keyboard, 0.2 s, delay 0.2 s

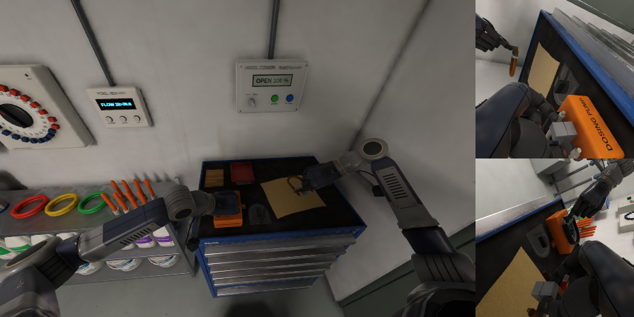R 264 462 405, -14 91 39, -94 0 -33, 9, tips 15 29 124, 16 60 126, 7 45 62, -10 43 56, -22 42 51. L -38 519 346, -3 86 50, -100 1 -8, 21, tips 15 -22 124, 15 -71 126, 6 -45 65, -10 -41 58, -22 -41 52. Base. Camera 598, 0 62 79, 100 0 0

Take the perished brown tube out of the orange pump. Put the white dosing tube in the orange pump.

R> x9 L> d1 r2 z2 middle 0 0 1 little -1 -1 0
